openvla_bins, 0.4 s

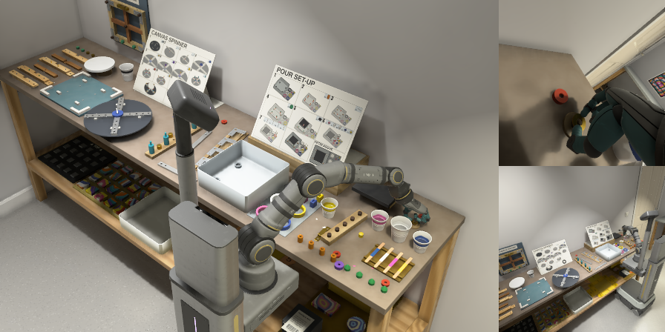R 575 199 2011, 1 79 61, 93 21 -29, 9, tips 14 24 90, 15 54 91, 5 37 56. Base. Camera 2248, -1 -79 -61

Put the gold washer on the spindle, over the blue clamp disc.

128 113 117 128 128 128 0 128 128 128 128 128 128 128 128 128 128 128 128
